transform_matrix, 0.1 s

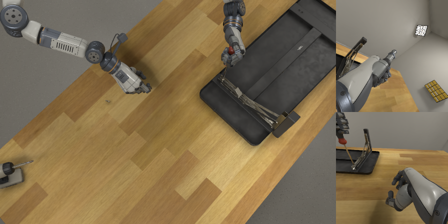R 449 224 101, -19 52 -83, 90 44 7, 9, tips 18 30 106, 18 64 108, 6 43 74, -10 40 66, -22 39 59. L 470 463 263, 67 -74 -3, -74 -67 -2, 0, tips 66 -95 80, 22 -36 65, 5 -33 66, -12 -32 67, -28 -38 70. Camera 956 315 1205, -33 -2 -94, 4 100 -3
right matrix: -0.399 0.897 -0.192 0.449 0.732 0.437 0.523 0.224 0.553 0.068 -0.830 0.101; gripper: 0.009; thumb: 0.018 0.030 0.106; index: 0.018 0.064 0.108; middle: 0.006 0.043 0.074; ring: -0.010 0.040 0.066; little: -0.022 0.039 0.059
left matrix: 0.008 -0.743 0.670 0.470 -0.032 -0.670 -0.742 0.463 0.999 -0.016 -0.029 0.263; gripper: 0.000; thumb: 0.066 -0.095 0.080; index: 0.022 -0.036 0.065; middle: 0.005 -0.033 0.066; ring: -0.012 -0.032 0.067; little: -0.028 -0.038 0.070

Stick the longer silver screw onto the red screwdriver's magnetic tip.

right matrix: -0.398 0.897 -0.192 0.449 0.732 0.437 0.523 0.224 0.553 0.068 -0.831 0.101; gripper: 0.010; thumb: 0.018 0.029 0.107; middle: 0.006 0.043 0.073; little: -0.021 0.040 0.059
left matrix: 0.005 -0.743 0.670 0.470 -0.029 -0.670 -0.742 0.463 1.000 -0.016 -0.025 0.264; thumb: 0.064 -0.096 0.080; index: 0.022 -0.039 0.059; middle: 0.005 -0.037 0.060; ring: -0.011 -0.033 0.062; little: -0.028 -0.038 0.069
